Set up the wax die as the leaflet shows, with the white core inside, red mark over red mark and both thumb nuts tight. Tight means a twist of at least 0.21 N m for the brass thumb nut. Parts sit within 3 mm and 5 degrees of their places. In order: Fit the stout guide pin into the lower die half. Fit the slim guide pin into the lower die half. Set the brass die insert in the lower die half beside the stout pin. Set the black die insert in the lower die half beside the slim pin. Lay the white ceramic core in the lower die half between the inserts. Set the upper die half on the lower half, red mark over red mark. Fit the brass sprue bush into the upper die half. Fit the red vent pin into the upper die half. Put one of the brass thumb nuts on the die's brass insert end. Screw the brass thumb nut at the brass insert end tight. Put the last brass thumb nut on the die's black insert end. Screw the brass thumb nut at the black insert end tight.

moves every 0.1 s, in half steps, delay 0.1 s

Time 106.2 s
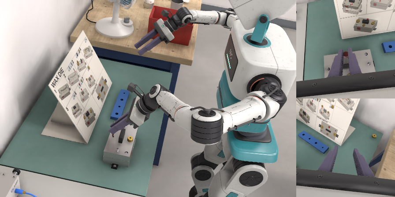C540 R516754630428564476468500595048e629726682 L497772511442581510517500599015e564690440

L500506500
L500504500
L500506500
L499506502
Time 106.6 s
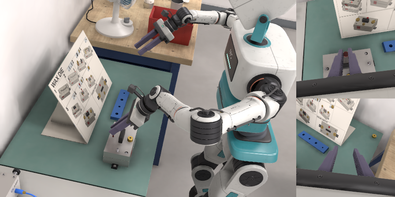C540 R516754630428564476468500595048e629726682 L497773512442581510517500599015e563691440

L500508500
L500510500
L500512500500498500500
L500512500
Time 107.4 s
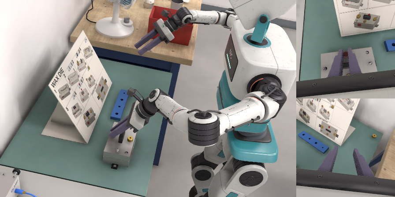C540 R516754630428564476468500595048e629726682 L497777512442581509516500599015e562694441

L500504500
L500504500
hold
hold
L500500500
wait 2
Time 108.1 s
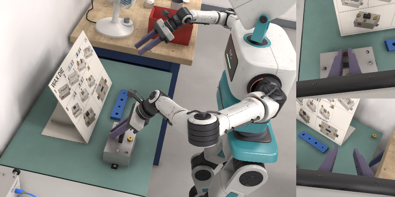C540 R516754630428564476468500595048e629726682 L497778512442581510516500599015e562694441

hold
L500500500500500500511
hold
hold
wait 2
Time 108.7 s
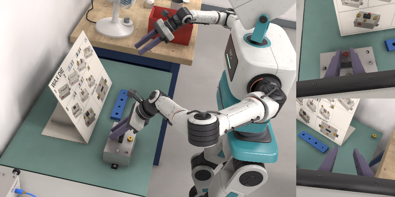C540 R516754630428564476468500595048e629726682 L497778512442581510516500599026e562694441

hold
L502478501
L508456506498502499500
L523450526498506493500
L535454549497510488524
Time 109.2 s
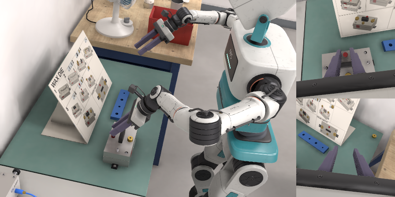C540 R516754630428564476468500595048e629726682 L499772513443581510517500599026e563692441

L546466570497516482500e478462541
L553476584495518478500e469462558
L557488589492518478500e465474567
L560498589492520478500e465486572
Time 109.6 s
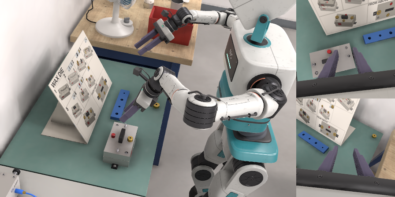C540 R516754630428565476468500595048e629726682 L509765529456589513529501596050e559684449

L560502589492520478500e468488579
L560502589492520478500
L561502587490520477500
L561504587490518477500
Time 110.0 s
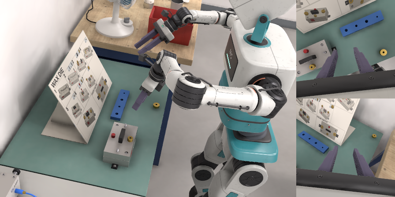C540 R516754630428565476469500595048e629726682 L522766548473596512543501590050e551682466

L560506589491518480500
L558512585489520481500
L551524571490518484500
L541536558493512487500
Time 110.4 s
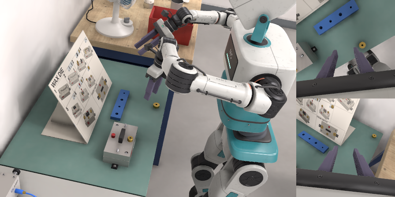C540 R516754630428565476469500595048e629726682 L535768567490599506556501583050e547684487

L531548548495510491500
L527554540495510491500
L524554534496508492500
L519548528497506495500
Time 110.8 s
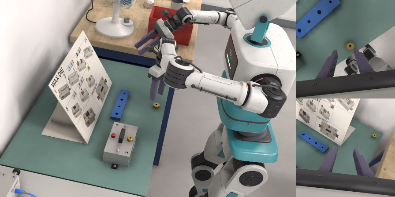C540 R516754630428565476468500595048e629726682 L542778577498600501562500579050e547691502

L510528516
hold
hold
L498500499
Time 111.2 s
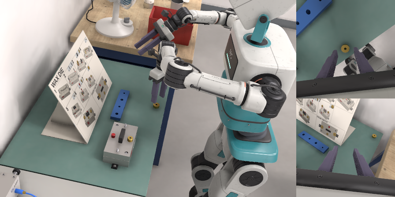C540 R516754630428565476468500595048e629726682 L544783580500600500563500577050e548696508

L500506500
L500528500
L498552499
L498552499
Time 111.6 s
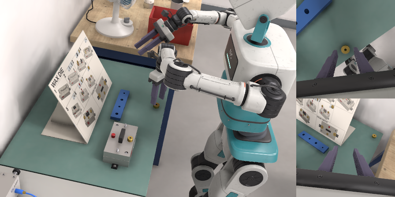C540 R516754630428564476468500595048e629726682 L544788580500600500563500577050e548697508

L500538500
L500520500
hold
hold
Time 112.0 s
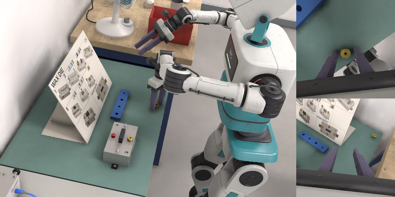C540 R516754630428564476468500595048e629726682 L544795580500600500563500577050e548702509

L500500500500500500460
L500500500500500500460
L500500500500500500460
L500500500500500500460
L500500500500500500472
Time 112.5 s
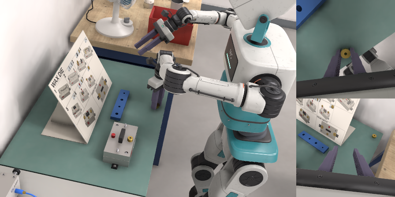C540 R516754630428564476468500595048e629726682 L544795580500600500563500577027e548702509

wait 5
L496480492500496500500
L491456480500492500500
L483436461500486500500
L477428446498480499500
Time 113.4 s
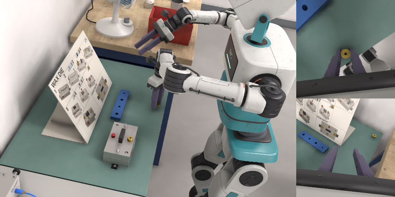C540 R516754630428564476468500595048e629726682 L543790578499600500561500579027e548699506

L472422436500476497500
L470420435500474497500e500448433
L470424435500474500500e504450437
L470428432497474500500e508456435
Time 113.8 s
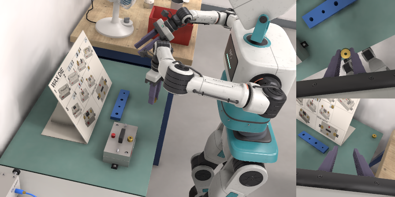C540 R516754630428564476468500595048e629726682 L537773565500600501547499588027e547689492

L464440423498470499500e511466432
L461456415498466499500
L458478408498464499500
L458492405500464500500
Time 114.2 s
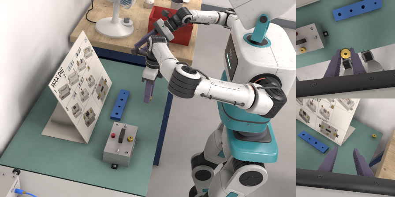C540 R516754630428564476468500595048e629726682 L529760548500600500525500597027e549681476

L456500404500464500500
L456502404499464502500
L459508411497464500500
L462514419498468499500
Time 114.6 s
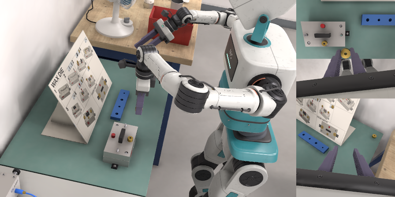C540 R516754630428564476468500595048e629726682 L520760527500600501498499600027e553681460

L468518428500472500500
L473522438499476502500
L474522443499478502500e512508476
L474524446500478500500e511506480
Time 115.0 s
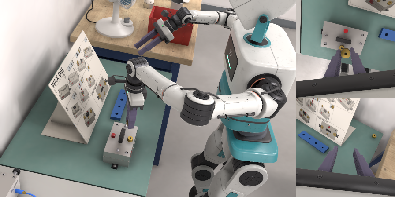C540 R516754630428564476468500595048e629726682 L513764511500600500476500597027e557684451

L474524446500478500500
L474524446499480502500
L476524447499480502500
L481524454500482500500
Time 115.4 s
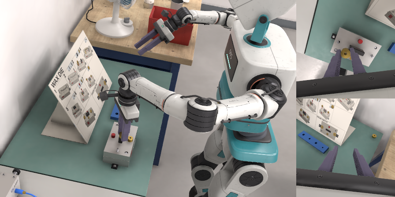C540 R516754630428564476468500595048e629726682 L507769499500600500460500592027e559686447

L488522473500490500500
L495518491
hold
hold
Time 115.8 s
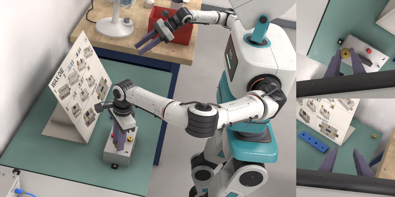C540 R516754630428564476468500595048e629726682 L504774492500600500453500588027e560689445

hold
L500502500
L500508500
L500510500
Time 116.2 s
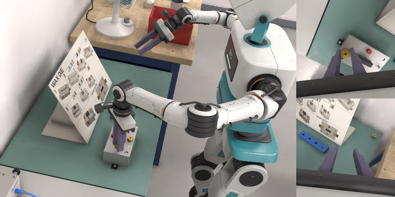C540 R516754630428564476468500595048e629726682 L504774492500600500453500588027e560689445

L500506500
L499504502
L500504500
L500506500
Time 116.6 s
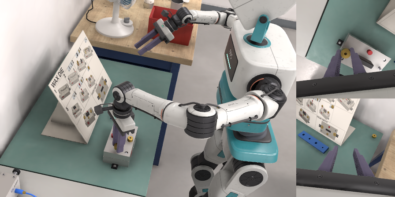C540 R516754630428564476468500595048e629726682 L504776493500600500453500588027e560690445

L500508500
L500510500
L500510500
L500508500
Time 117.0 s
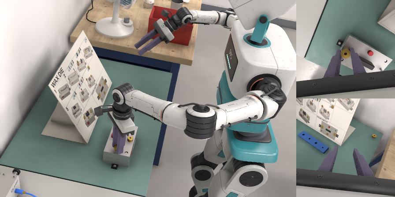C540 R516754630428564476468500595048e629726682 L504778492500600500453500588027e560691445

hold
L500502500
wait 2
L500502500500546500500
L500502500500592500500
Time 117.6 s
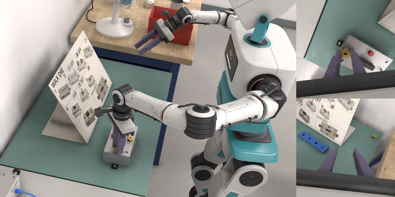C540 R516754630428564476468500595048e629726682 L504778492500600500453500588027e560691445

L500502500500608500500
L500502500500610500500e500500500
L500502500500610500500
L500502500500608500500
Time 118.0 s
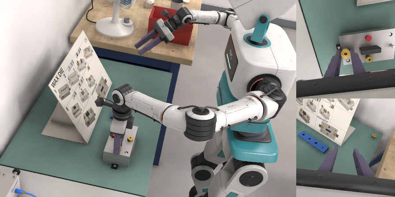C540 R516754630428564476468500595048e629726682 L504778493500600500526500597027e560692445

L500502500500608500500
L500502500499610502500
L500502500499610502500
L500502500500610500500e500500500
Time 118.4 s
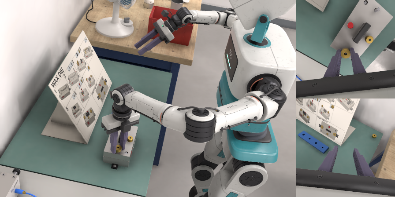C540 R516754630428564476468500595048e629726682 L504779493500600500588500547027e560694445

L500502500500610500500
L500502500499610502500
L500502500500610500500
L500502500500610500500
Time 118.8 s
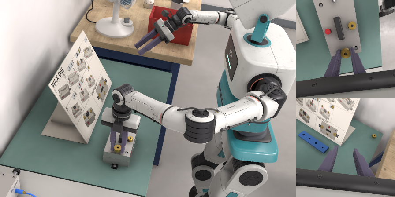C540 R516754630428564476468500595048e629726682 L504779493500600500594500466027e560694444

L500502500500610500500
L500502500500610500500e499500502
L500502500500610500500
L500502500500610500500
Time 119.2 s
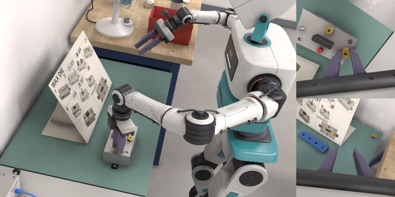C540 R516754630428564476468500595048e629726682 L504779493500600500538500408027e560695444

L500502500500608500500
L500502500500602500500
L500502500500564500500
L500502500500522500500
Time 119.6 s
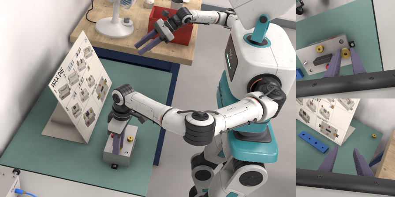C540 R516754630428564476468500595048e629726682 L504779492500600500460500408027e560696444

hold
hold
L500502500500500500512
hold
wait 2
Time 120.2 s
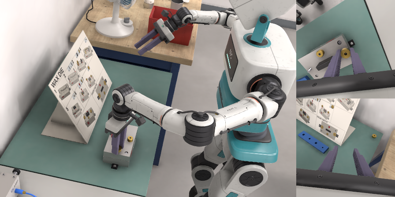C540 R516754630428564476468500595048e629726682 L504779492500600500450500413027e560697444

hold
L499500502
L499500502500492500500
L500500500500454500500e499494502
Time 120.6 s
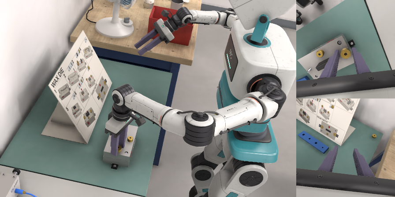C540 R516754630428564476468500595048e629726682 L504779493500600500451500413039e560697444

L500500500500416500500
L500500500502398501500
L500500500500394500500
L500498500500394500500e498494503
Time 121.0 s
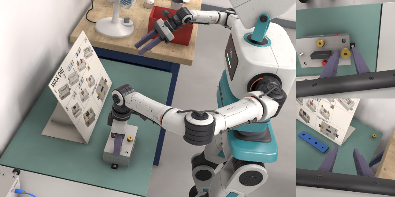C540 R516754630428564476468500595048e629725682 L504779493500600500501500400039e560696444

L500500500500394500500
L500500500500396500500
L500500500500396500500e498496503
L500500500500394500500
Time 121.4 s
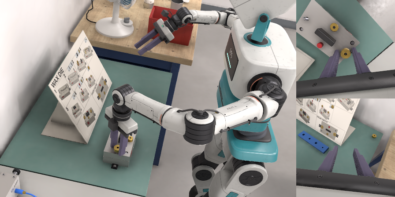C540 R516754630428564476468500595048e629725682 L504779493500600500573500431039e560695444

L500500500500394500500
L500502500500394500500e502490501
L500500500502394501500
L500498500502396501500
